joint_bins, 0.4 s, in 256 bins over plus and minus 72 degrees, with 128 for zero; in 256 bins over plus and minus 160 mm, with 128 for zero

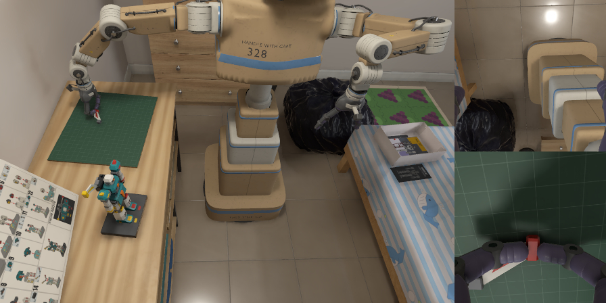R joints 112 83 147 56 15 35 -62, 47 -756 793, 0 0 -100, -97 24 0, 7, tips 0 -10 129, 0 14 130. L joints 114 32 -100 116 -84 19 -96, 346 220 1026, 0 0 -100, 0 -100 0, 126, tips 0 75 146, 0 -74 147. Torso joints 529. Base. Camera 1043 -271 1784, -61 9 -79, 6 100 7

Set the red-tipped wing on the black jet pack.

136 121 109 134 141 123 139 0 128 129 127 128 126 127 128 128 128 128 128 128 128 255 128 128 128 128 128 128 128 128 128 128
